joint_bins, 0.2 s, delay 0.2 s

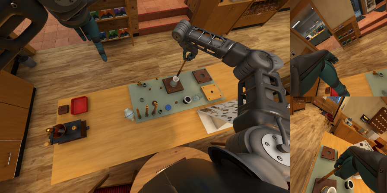R joints 75 64 -79 83 61 -116 140, 498 -542 272, 1 0 -100, -60 -80 0, 4, tips 16 37 124, 24 55 126, 6 55 125, -10 43 56. L joints 110 14 -78 89 74 -97 72, 532 -39 564, 0 0 -100, -100 0 0, 96, tips 15 12 123, 21 -106 124, 4 -106 125, -13 -107 122. Torso joints 495. Head -31 67. Camera 210 -30 795, 33 -20 -92, -52 -86 0

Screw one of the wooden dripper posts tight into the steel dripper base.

132 137 120 144 119 142 101 50 128 122 128 128 134 128 128 134 128 128 127 130 128 128 128 128 128 128 128 255 128 128 128 128 128 128 128 128 128 128 128 128 128 128 128
